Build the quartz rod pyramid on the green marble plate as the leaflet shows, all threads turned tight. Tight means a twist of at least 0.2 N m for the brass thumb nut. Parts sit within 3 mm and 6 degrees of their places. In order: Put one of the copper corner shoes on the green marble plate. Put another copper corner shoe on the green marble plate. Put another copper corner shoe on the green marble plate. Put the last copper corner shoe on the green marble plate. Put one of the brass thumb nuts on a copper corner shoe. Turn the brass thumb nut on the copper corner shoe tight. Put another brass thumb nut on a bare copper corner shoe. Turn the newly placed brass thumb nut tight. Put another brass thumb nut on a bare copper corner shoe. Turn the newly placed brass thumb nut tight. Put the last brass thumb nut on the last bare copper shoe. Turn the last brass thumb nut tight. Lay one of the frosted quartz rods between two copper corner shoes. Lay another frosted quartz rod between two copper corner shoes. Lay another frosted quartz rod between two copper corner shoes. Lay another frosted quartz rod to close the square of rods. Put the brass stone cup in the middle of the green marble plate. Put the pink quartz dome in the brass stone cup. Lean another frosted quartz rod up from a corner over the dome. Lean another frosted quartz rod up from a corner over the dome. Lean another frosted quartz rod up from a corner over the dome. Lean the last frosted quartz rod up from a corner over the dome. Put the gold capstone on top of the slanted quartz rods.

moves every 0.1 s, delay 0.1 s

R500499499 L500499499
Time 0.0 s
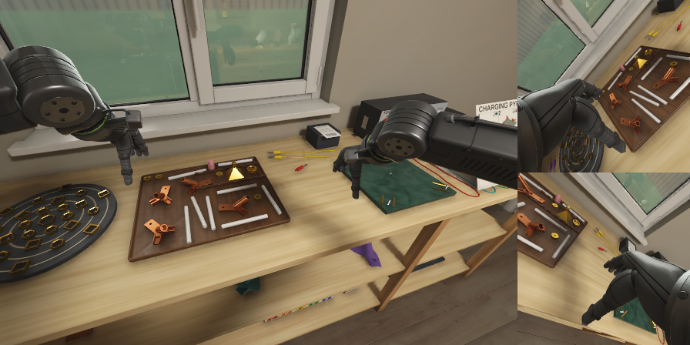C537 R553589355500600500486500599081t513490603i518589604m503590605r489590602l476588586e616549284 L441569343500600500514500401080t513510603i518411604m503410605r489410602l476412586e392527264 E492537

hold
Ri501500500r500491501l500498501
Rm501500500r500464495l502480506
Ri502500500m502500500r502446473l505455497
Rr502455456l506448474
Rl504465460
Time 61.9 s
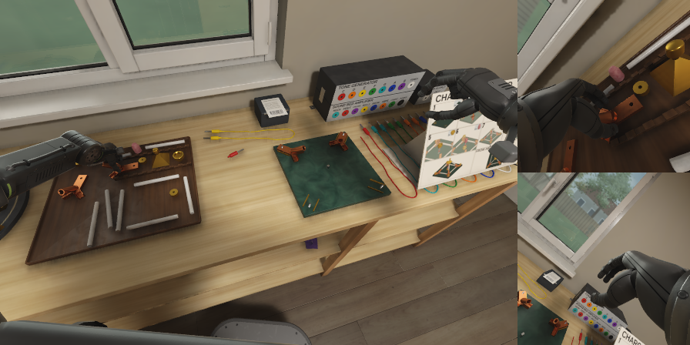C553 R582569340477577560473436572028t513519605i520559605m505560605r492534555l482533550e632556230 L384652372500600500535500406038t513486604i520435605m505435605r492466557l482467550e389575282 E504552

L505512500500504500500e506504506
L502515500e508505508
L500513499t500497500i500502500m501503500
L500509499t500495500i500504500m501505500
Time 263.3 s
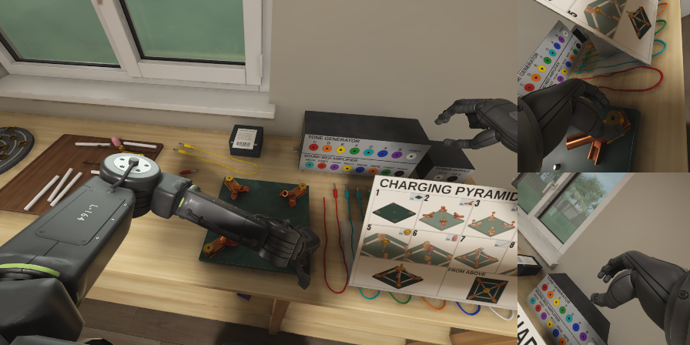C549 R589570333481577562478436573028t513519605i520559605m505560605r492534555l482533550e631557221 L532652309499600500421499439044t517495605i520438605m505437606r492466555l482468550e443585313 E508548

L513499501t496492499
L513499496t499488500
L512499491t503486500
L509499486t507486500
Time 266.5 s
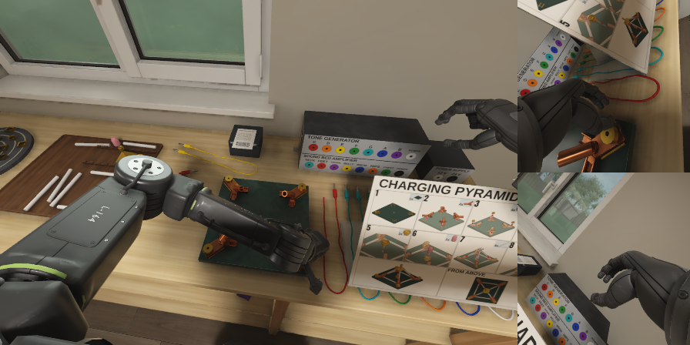C549 R589570333481576562478436573028t513519605i520559605m505560605r492534555l482533550e631557220 L536652306499600500421500439023t516473603i520438605m505437606r492466555l482468550e448586313 E508548

L484501501t497514502
L488501503t495512501
hold
Lt493504500
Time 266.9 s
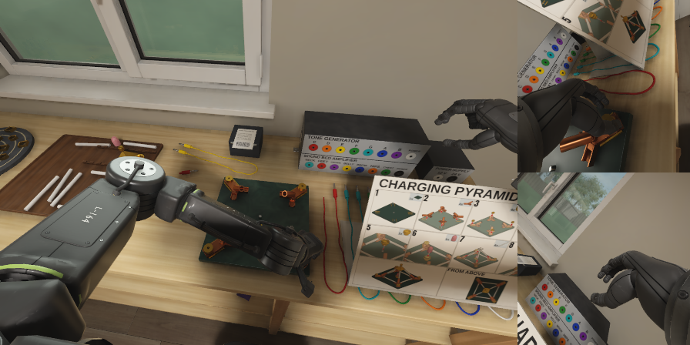C549 R589570333481576562478436573028t513519605i520559605m505560605r492534555l482533550e631557221 L532653306500600500421500439036t520487605i520438605m505437606r492466555l482468550e444587313 E508548

Lt495499500
Lt497495500
Lt499494500
L498499500t500494499
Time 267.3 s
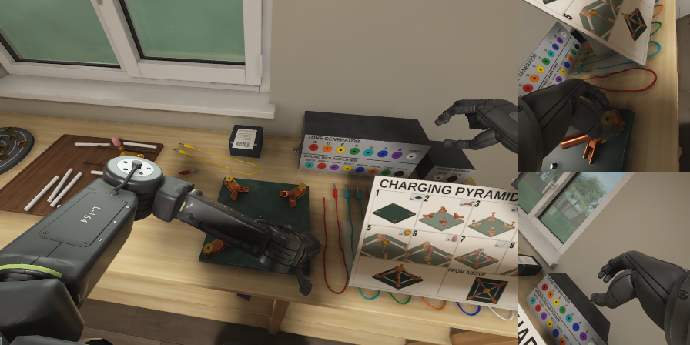C549 R589570333481577561478436573028t513519605i520559605m505560605r492534555l482533550e631557221 L532653306499600500421499439039t512489605i520438605m505437606r492466555l482468550e443587313 E508548

L498500505t500494499
L498500510t500493499
L501500514t499493499
L504498515t499491499
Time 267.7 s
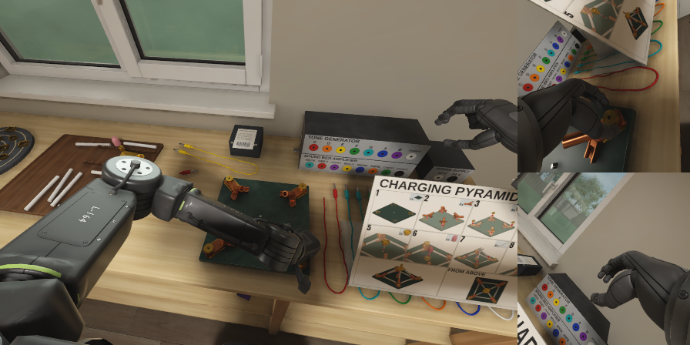C549 R589570333481576562478436573028t513519605i520559605m505560605r492534555l482533550e631557221 L532653308499600500421499439039t514489605i520438605m505437606r492466555l482468550e443586313 E508548

L505492511t499489499
L504487504t501488499e503489505
L497486489t503488499
L490491476501499499500
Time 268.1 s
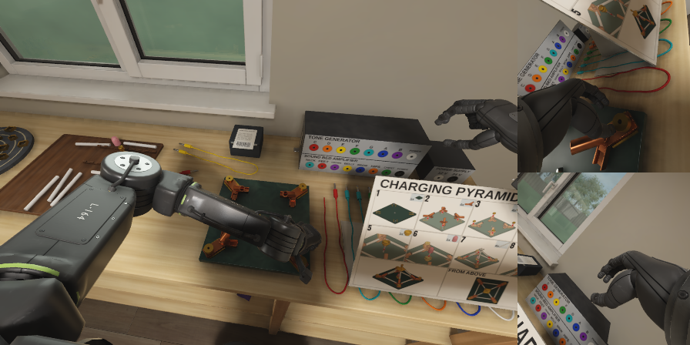C549 R589570333481577561478436573028t513519605i520559605m505560605r492534555l482533550e631557220 L533651311499600500421499439033t509483604i520438605m505437606r492466555l482468550e444584313 E508548

L488500475500492499500t505496500
L492508481500485499500t507500501
L496510490500484499500t508502501
L498510495500487500500t507506502
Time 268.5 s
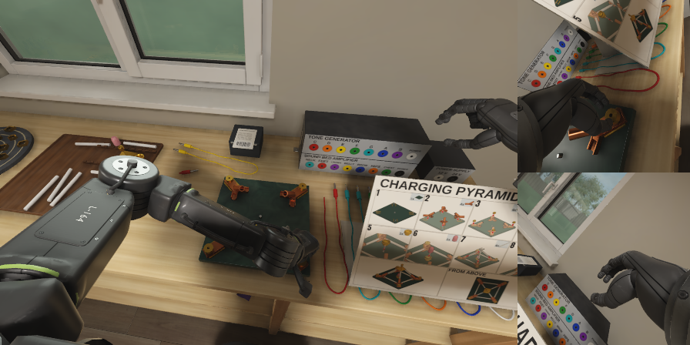C549 R589570333481576562478436573028t513519605i520559605m505560605r492534555l482533550e631557221 L530650305500600501426501433023t510474602i520438605m505437606r492466555l482468550e442586313 E508548

Lt508509502
Lt506505503i500503500m500504500
Lt504503503i500508500m500506500
Lt503503503i500505500
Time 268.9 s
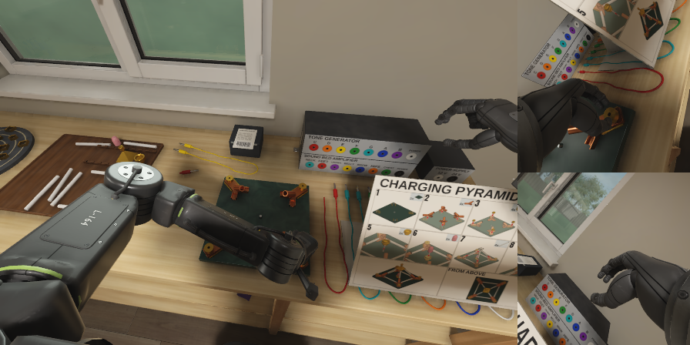C549 R589570334481576562478436573028t513519605i520559605m505560605r492534555l482533550e631557221 L530650305500600501432500427021t510473602i520439605m505439606r492466555l482468550e444589312 E508548

Li500505500m500506500
L500510499t504502502i500504500m500506499
hold
Li501500500m500501499
Lt504504502i500502499m500501499
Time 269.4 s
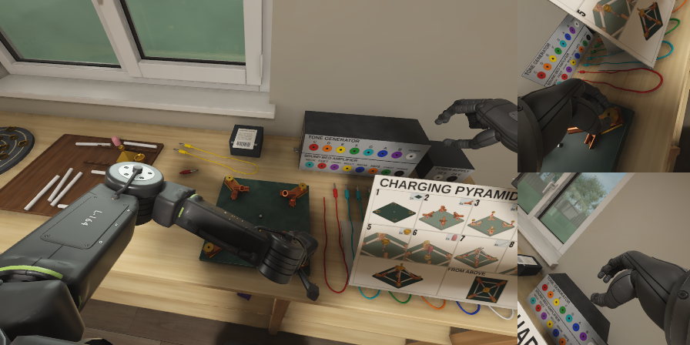C549 R589570334481576562478436573028t513519605i520559605m505560605r492534555l482533550e632557222 L530650305500600501432500427014t508472602i520445606m505445605r492466555l482468550e444589312 E508548

Lt505499500i499505498m500504498r500500499l500500499
Ll500500498
Lr500500498
hold
Ll500499499
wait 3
L498509499500502499500
L498509499500513499500e494493502
L498509499500526500500
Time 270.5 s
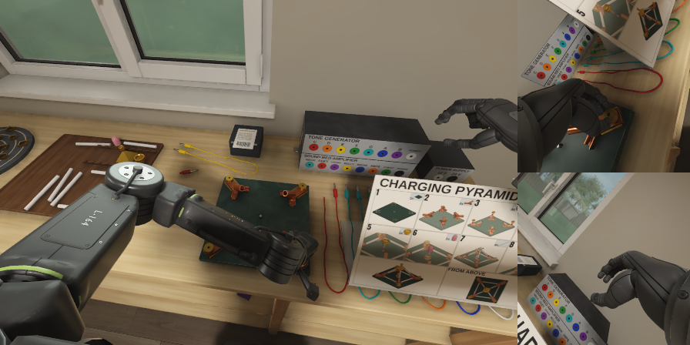C549 R589570334481576562478436573028t513519605i520559605m505560605r492534555l482533550e631557222 L530650305500600501430501429013t508473602i520447605m505446605r492466553l482467548e443588312 E508548

L498509499500537500500
L499509499499542500500
L498509499499544500500e500463511
L498509499499545499500e512455512
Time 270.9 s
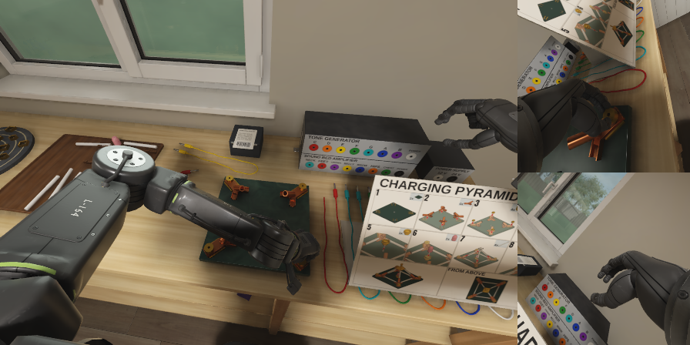C549 R589570334481576562478436573028t513519605i520559605m505560605r492534555l482533550e632557221 L530650305499600501407500462013t508473602i520447605m505446604r492466553l482467548e441578316 E508548

L498509499499546499500e526446512
L498509499499543499500e537444509
L498509500499531499500e534459505
Le521479501
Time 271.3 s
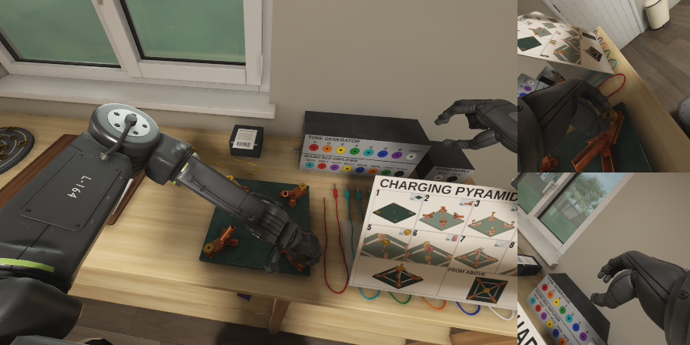C549 R589570334481577562478436573028t513519605i520559605m505560605r492534555l482533550e632557221 L530650304500600500400500503013t507473601i519447605m505446604r492466553l482467548e447564318 E508548

hold
hold
L498509500
hold
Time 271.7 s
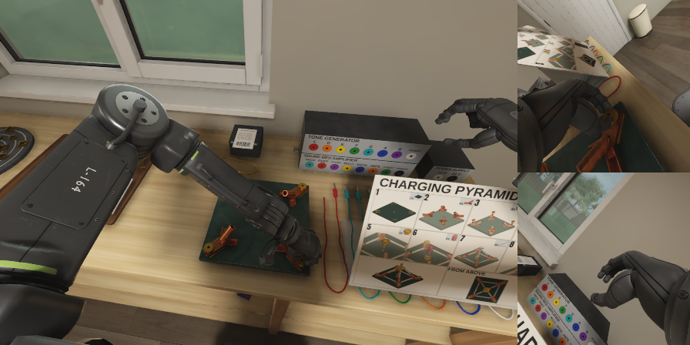C549 R589570334481576562478436573028t513519605i520559605m505560605r492534555l482533550e631557221 L530650305500600500401500513013t509473602i519447605m505447604r492466553l482467548e452557319 E508548

hold
L498509500500501500500i500503500r500500499
L498509500500502500500t504501502i500500501m500501500r499500500
Lt504506503i500495501m500495501r500500501l500500501e500508500
L499509499499498499500t503510503i500492500m500492501r500500502
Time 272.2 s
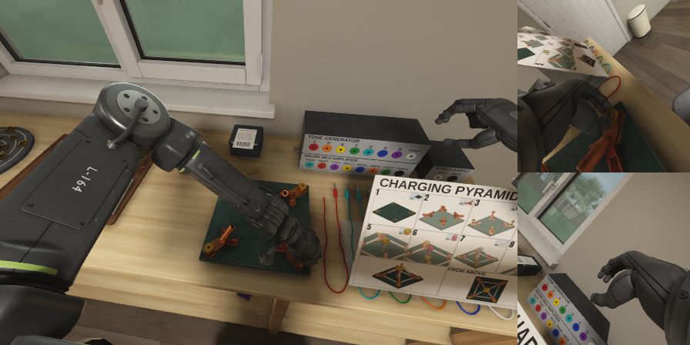C549 R589570334481576562478436573028t513519605i520559605m505560605r492534555l482533550e631557221 L530650305500600501401500514013t509473602i520447605m505447604r492466553l482466548e453556319 E508548

L499510497499483500500t504511503i500492500m500491501
L499510497499465500500t504513503m500495500r500500502l500500501
L497510499500450500500t506513503r500500501e453593480
L495509502500441499500t507505503i500504500m500504500l500501501e470585475
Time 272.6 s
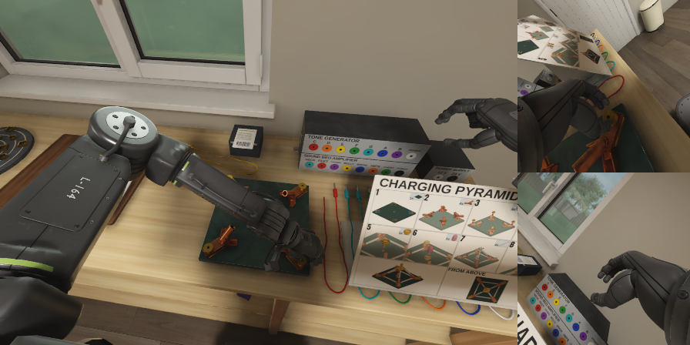C549 R589570334481577561478436573028t513519605i520559605m505560605r492534555l482533550e631557221 L531650304499600500400499496024t506476602i520439605m505438605r492466555l482467549e446566318 E508548

L496509502501438498500t507502503i500506500m500505500e489573474
L497509501501440498500t506502503e503561476
L498509501501455497500i500506500m500505500
L499509500500473498500t506503503m500505500
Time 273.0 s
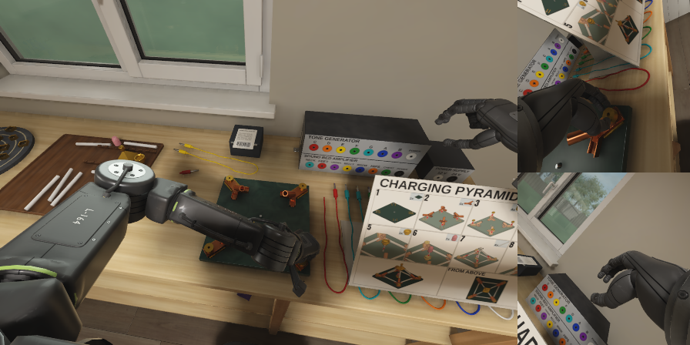C549 R589570334481576562478436573028t513519605i520559605m505560605r492534555l482533550e632557221 L530650305499600500421499439015t507471602i520444606m505443605r492466555l482467550e441588312 E508548

L499509500i500501500
L498509500500495499500t506502503m500501500
Lt506504502i500502499m500501499
L499510499500501499500t506499500i499507498m500504498r500500499
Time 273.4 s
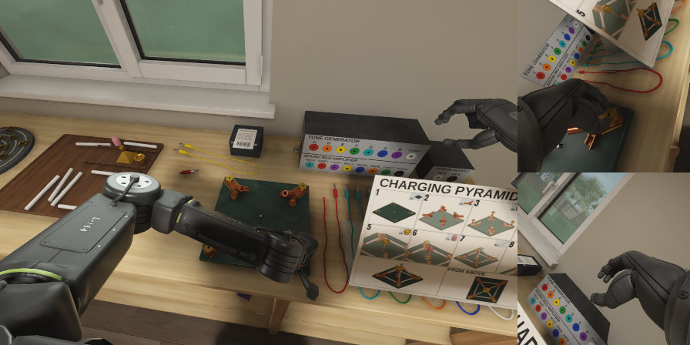C549 R589570334481576562478436573028t513519605i520559605m505560605r492534555l482533550e631557222 L530650305500600500432500427013t507471602i520445606m505446606r492466555l482467550e442593310 E508548

L499510499500513500500r500500498l501499499
L499510499500526500500i499506499m500504499l501499498
L499509499500537500500r500500498e488475510
L498509499500542499500e491468512
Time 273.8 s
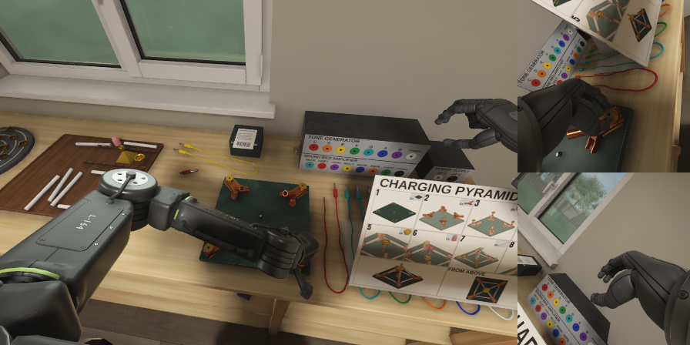C549 R589570334481576562478436573028t513519605i520559605m505560605r492534555l482533550e631557221 L530650305500600501422500438013t508472602i520447605m505447605r492466554l482467549e441592310 E508548

L498509499499544499500l500500499
L498509498499545499500
L498509498499545500500
L498509498499543499500
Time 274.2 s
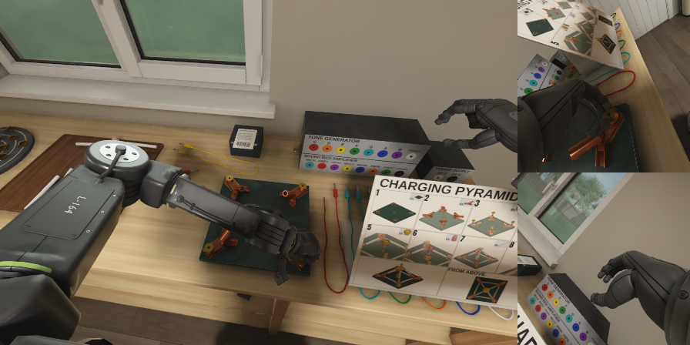C549 R589570334481576562478436573028t513519605i520559605m505560605r492534555l482533550e632557221 L530650305500600500402500480013t507472601i520447606m505447605r492466553l482467548e440579315 E508548

L498509500499531499500
hold
L498509501500507499500
hold
